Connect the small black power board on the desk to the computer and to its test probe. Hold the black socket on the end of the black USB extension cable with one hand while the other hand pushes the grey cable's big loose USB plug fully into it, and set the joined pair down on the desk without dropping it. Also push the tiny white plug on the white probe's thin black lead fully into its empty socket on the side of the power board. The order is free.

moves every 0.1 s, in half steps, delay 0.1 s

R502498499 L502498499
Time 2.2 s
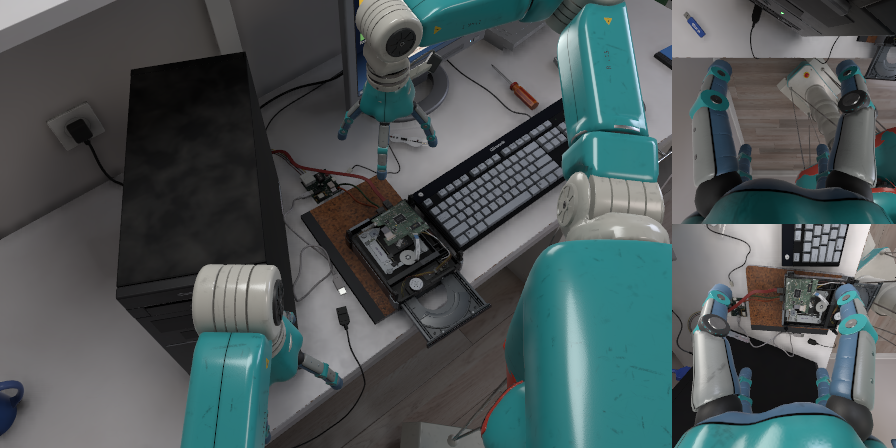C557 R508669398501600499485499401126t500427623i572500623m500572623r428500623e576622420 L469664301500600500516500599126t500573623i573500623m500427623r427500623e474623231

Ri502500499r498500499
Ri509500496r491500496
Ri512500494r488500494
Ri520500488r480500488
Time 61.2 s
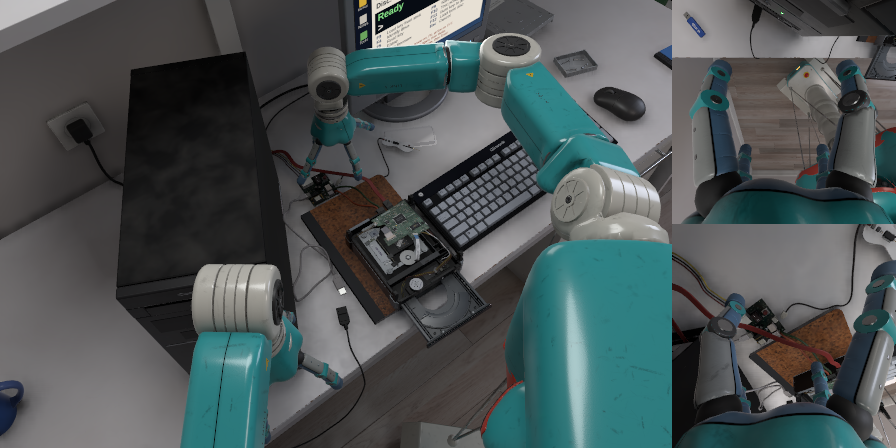C557 R484712424500600500568500427116t500436626i595500609m500565626r408500612e557657421 L469664301500600500516500599126t500573623i573500623m500427623r427500623e474623231

Rr497500497
Rt500510499m500493499r497500497
Rt500515500m500489499
Rm500490499
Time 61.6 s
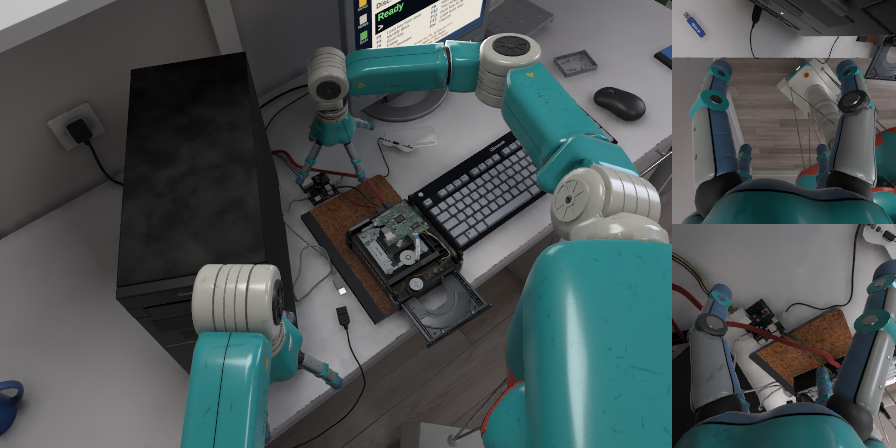C557 R484712424500600500568500427126t500429623i596500609m500570624r406500611e557657421 L469664301500600500516500599126t500573623i573500623m500427623r427500623e474623231

Rt500509500m500490499
Rt500505500m500489500
Rt500505500m500488500
Rt500505500m500488500
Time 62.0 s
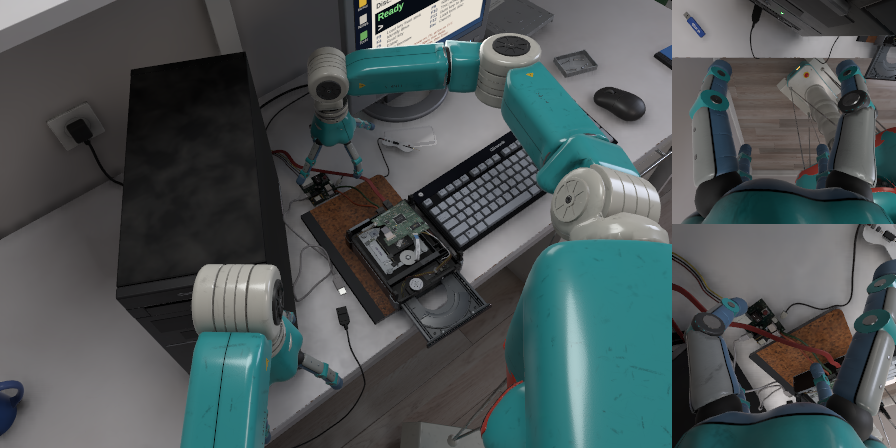C557 R484712424500600500568500427099t500444623i596500609m500556623r407500611e557657421 L469664301500600500516500599126t500573623i573500623m500427623r427500623e474623231

Rt500506500m500488498
Rt500507500m500488495
Rt500507500m500488491
Rt500508499m500487490
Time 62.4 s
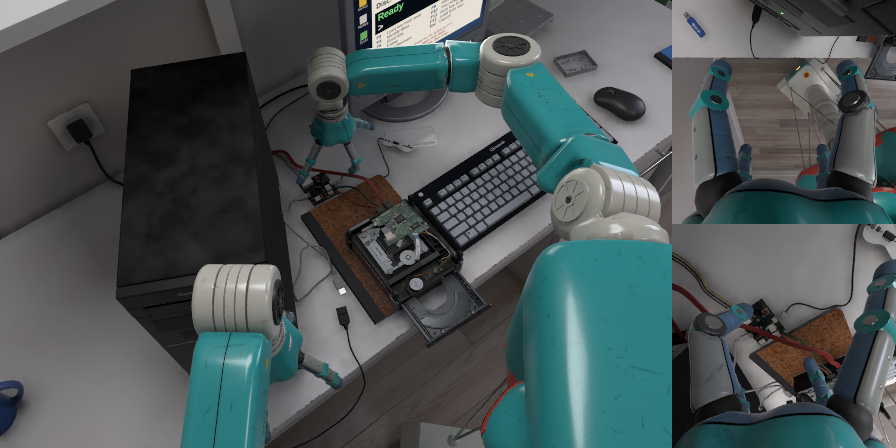C557 R484712424500600500568500427077t500451623i596500609m500542621r407500611e557657421 L469664301500600500516500599126t500573623i573500623m500427623r427500623e474623231

Rt500507497m500489493
Rt500509493m500489496
Rt500511490m500490498
Rt500512491m500489499
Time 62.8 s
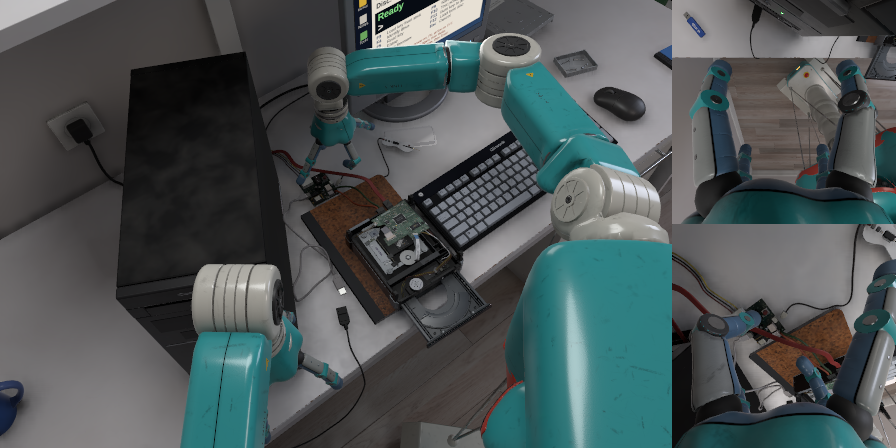C557 R484712424500600500568500427050t500463619i596500609m500526612r407500611e557657421 L469664301500600500516500599126t500573623i573500623m500427623r427500623e474623231

Rt500510495m500495500
Rt500507498m500495500
Rt500505499m500497500
Rt500505499
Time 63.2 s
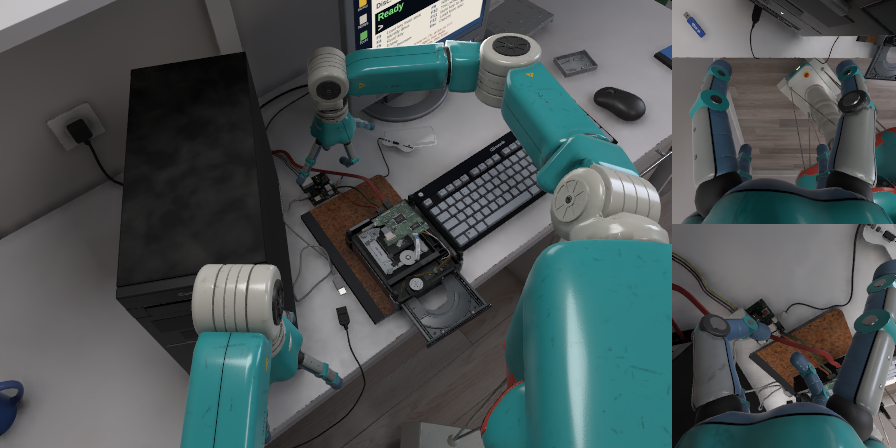C557 R484712424500600500568500427032t500474612i596500609m500519611r407500611e557657421 L469664301500600500516500599126t500573623i573500623m500427623r427500623e474623231

Rt500506500
Rt500506500
hold
Rt500500499m500498499r497500497
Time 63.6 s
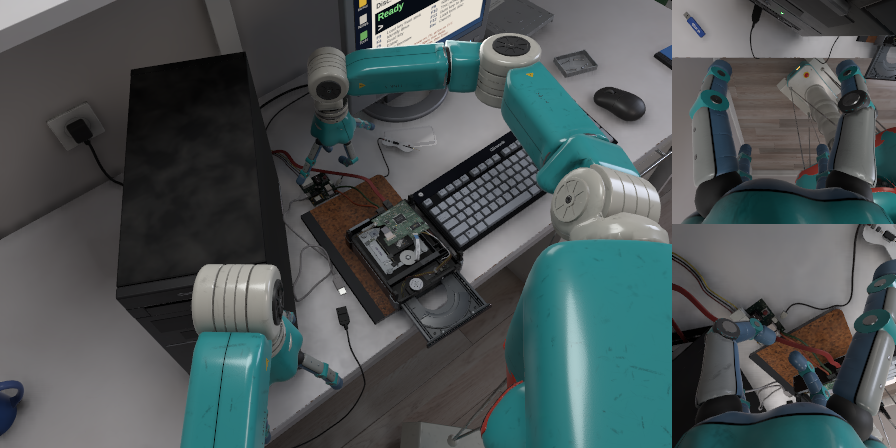C557 R484712424500600500568500427022t500481611i596500609m500517611r407500611e557657421 L469664301500600500516500599126t500573623i573500623m500427623r427500623e474623231

Rt500503497i497500502m500493496r498500499
Rt500501499i501500500m500498499r497500497
Rt500504498i498500502m500495497r499500499
Rt500501502i502500499m500504502r498500498
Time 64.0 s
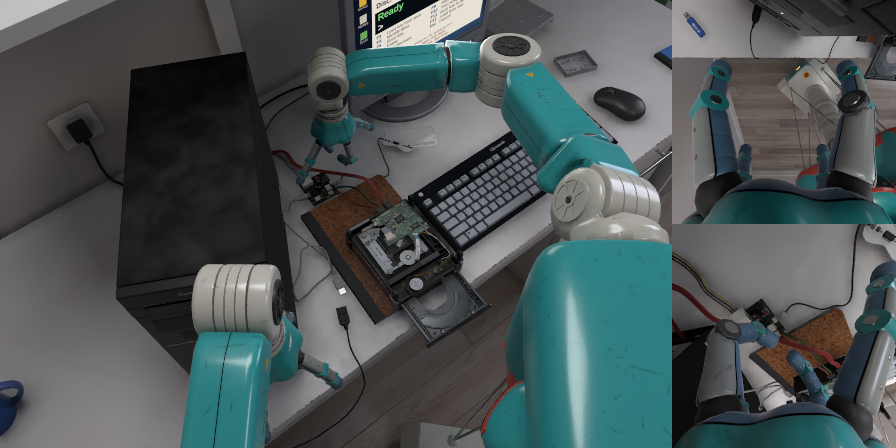C557 R484712424500600500568500427016t500483609i595500609m500513609r406500610e557657421 L469664301500600500516500599126t500573623i573500623m500427623r427500623e474623231

Rt500500502
hold
R500504500r499500499
R500514500
